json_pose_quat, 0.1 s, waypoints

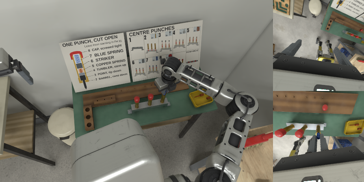R 479 -278 179, 0 0 -100, 16 -99 0, 12. L 472 254 540, 0 0 -100, 0 -100 0, 110. Base. Camera 102 -10 1024, 44 -14 -89, -31 -95 0
{"right": {"position": [0.479, -0.278, 0.179], "rotation": [0.002, 0.997, 0.079, 0.000], "gripper": 0.012}, "left": {"position": [0.472, 0.254, 0.540], "rotation": [0.000, 1.000, 0.000, 0.000], "gripper": 0.110}, "base": [0.000, 0.000, 0.000]}

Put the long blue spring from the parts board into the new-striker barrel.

{"right": {"position": [0.479, -0.278, 0.177], "rotation": [0.000, 0.997, 0.079, 0.003], "gripper": 0.009}, "left": {"position": [0.473, 0.254, 0.540]}}
